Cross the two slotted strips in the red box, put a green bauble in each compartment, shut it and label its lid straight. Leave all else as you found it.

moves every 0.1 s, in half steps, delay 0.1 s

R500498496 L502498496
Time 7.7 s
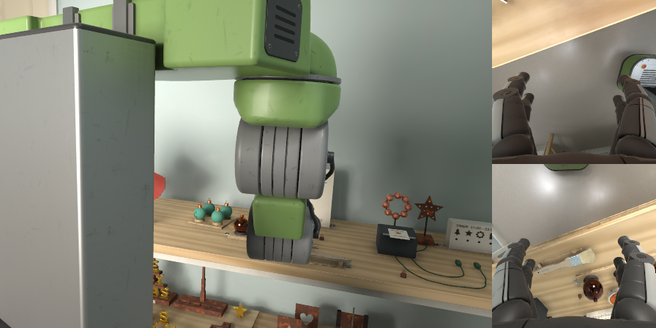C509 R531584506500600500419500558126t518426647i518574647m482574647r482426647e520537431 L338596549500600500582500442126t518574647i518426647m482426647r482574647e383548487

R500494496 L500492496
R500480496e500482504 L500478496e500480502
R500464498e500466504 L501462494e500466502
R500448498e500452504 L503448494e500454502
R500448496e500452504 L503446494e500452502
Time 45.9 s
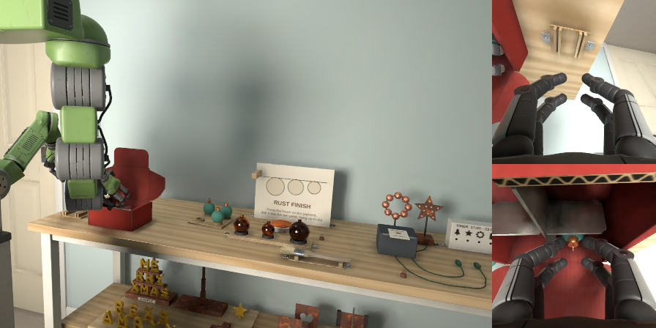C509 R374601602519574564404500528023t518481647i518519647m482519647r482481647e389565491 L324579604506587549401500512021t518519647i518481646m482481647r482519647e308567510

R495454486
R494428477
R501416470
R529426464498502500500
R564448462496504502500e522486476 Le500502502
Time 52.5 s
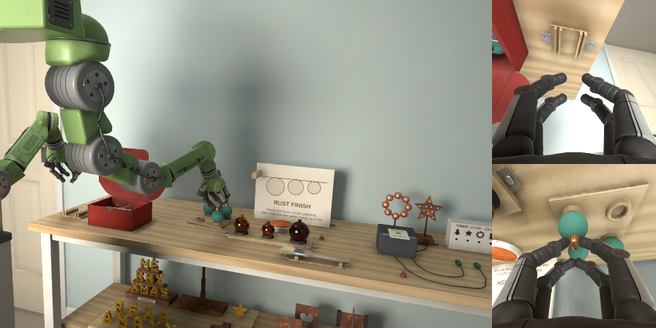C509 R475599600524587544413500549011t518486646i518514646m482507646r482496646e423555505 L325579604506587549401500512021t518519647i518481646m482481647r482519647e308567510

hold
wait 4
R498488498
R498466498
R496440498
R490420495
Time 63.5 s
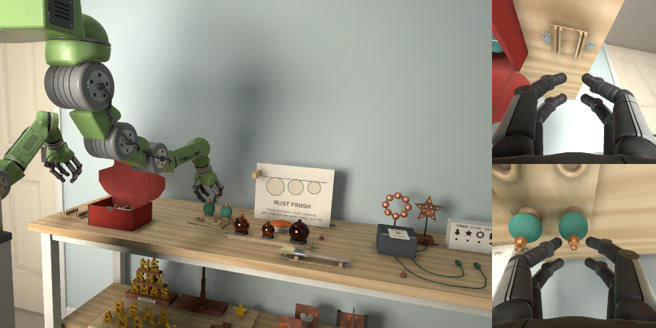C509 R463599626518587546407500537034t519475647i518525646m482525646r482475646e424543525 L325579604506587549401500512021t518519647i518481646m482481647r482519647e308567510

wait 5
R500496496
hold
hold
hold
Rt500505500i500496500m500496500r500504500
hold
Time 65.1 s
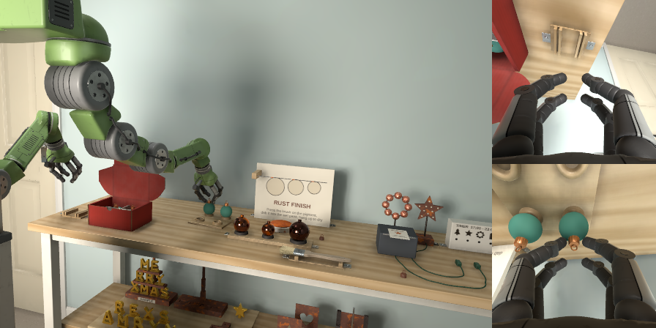C509 R464599626519587546407500537020t519483647i518520646m482519646r482481646e424544525 L325579604506587549401500512021t518519647i518481646m482481647r482519647e308567510

Rt500505500i500496500m500496500r500504500
Rt500505500i500496500m500496500r500504500
Rt500499500i500501500m500496500r500504500
Rm500496500r500504500
Rm500496500r500504500
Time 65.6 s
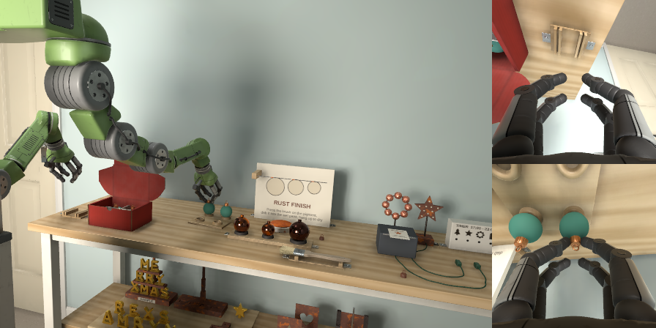C509 R464599626519587547407500537014t519488647i518517647m482513646r482487646e424543525 L325579604506587549401500512021t518519647i518481646m482481647r482519647e308567510

Rm500496500r500504500
Rm500496500r500504500
Rm500496500r500505500
Rm500496500r500505500
Rt500504499i500496499m500497499r500503499
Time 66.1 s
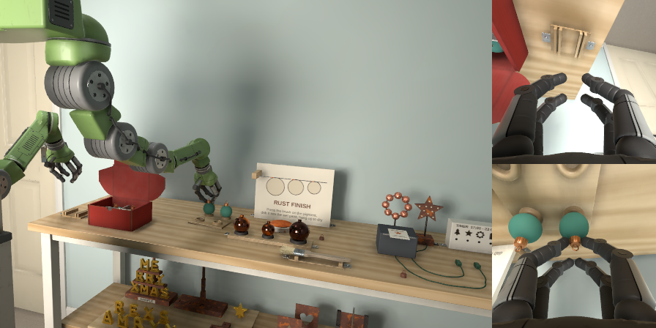C509 R464599626519587546407500537016t519486647i518518647m482508646r482493647e424544525 L325579604506587549401500512021t518519647i518481646m482481647r482519647e308567510

Rt500507497i500490497m500492496r500507496
Rt500502500i500495500m500497500r500502500
Rt500502499i500496499m500495498r500505498
Rt500506498i500492497m500491496r500510496
Rt500510496i500487495m500486493r500515493
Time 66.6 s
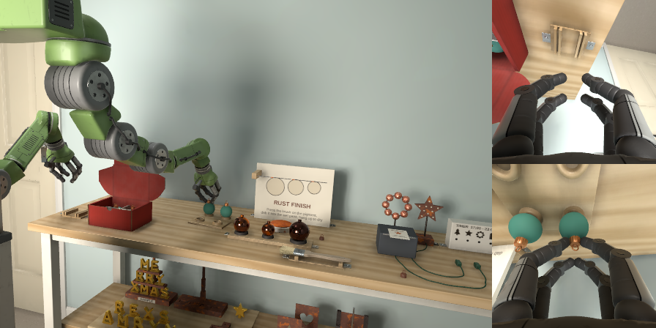C509 R464599626519587546407500537013t519487647i518516647m482507647r482494647e424544525 L325579604506587549401500512021t518519647i518481646m482481647r482519647e308567510

Ri500488495
Rt500510496i500487495
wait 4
R500486498
R500462498
R495434493
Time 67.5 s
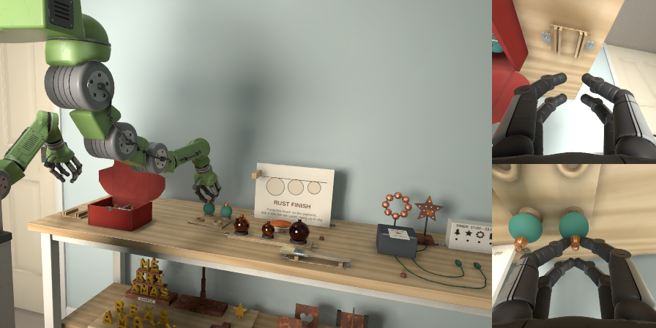C509 R464599626519587546407500537011t519489647i518516646m482506646r482495646e424543525 L325579604506587549401500512021t518519647i518481646m482481647r482519647e308567510

R485414485
R463418465500498500500
R437440436
R418468410498496500500e454544430 Le500502502
R415482396
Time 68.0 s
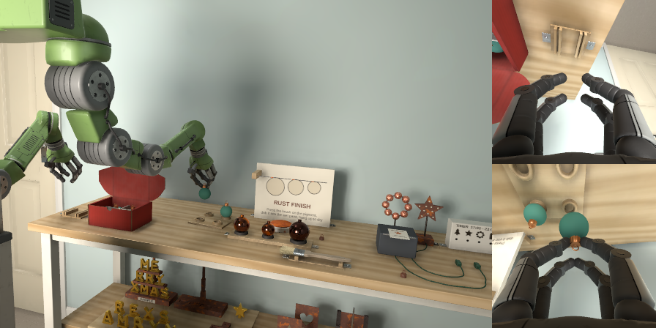C509 R457581619518586547407500536011t519489647i518516646m482506646r482495646e420546519 L325579604506587549401500512021t518519647i518481646m482481647r482519647e308567510

R424490387498496500500
R437498380
R434500384498496502500
R417502400498496502500
R394502432498496502500
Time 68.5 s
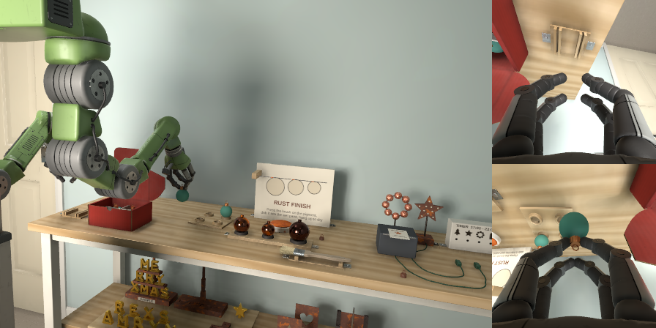C509 R438578591517586548406500534011t519489647i518516646m482506646r482495646e408558494 L324579604506587549401500512021t518519647i518481646m482481647r482519647e308567510

R374502471498496500500
R366502498498496500500
R362500512
R364500516500496502500
R366500516500496502500
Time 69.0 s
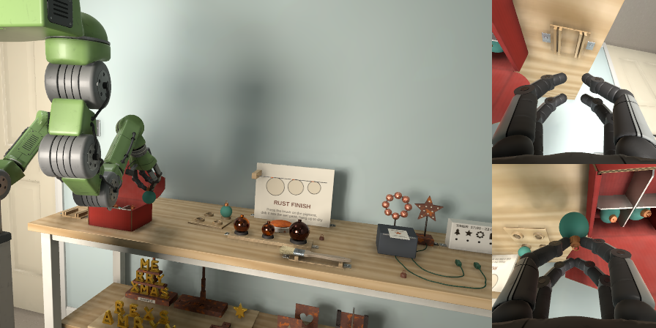C509 R408578584516586548405501531011t519489647i518516646m482506646r482495646e399560486 L324579604506587549401500511021t518519647i518481646m482481647r482519647e309567510

R370500514500496502500
R378498513500496502500
R397498511e466484523 Le500502502
R425500507
R455500504
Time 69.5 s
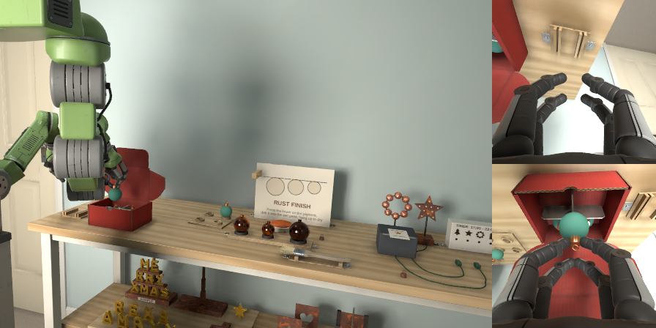C509 R376578588515587548404501529011t519489647i518516646m482506646r482495646e390558492 L324579604506587549401500511021t518519647i518481646m482481647r482519647e309567510

R482498500
R498498496500498500500
R502498496
hold
R500508498
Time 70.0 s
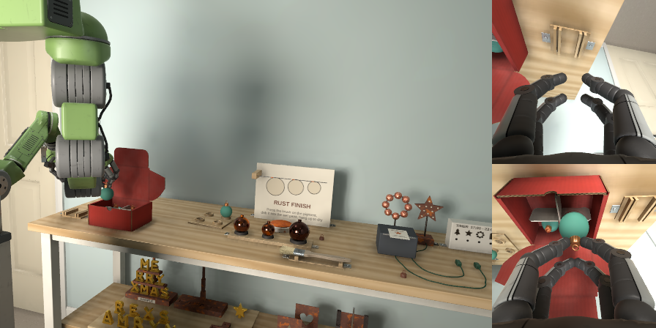C509 R370579588514587548404501528011t519489647i518516646m482506646r482495646e387557494 L324579604506587549401500512021t518519647i518481646m482481647r482519647e309568510

R502526498
R502544498
R504554498
R504560498
R502560496
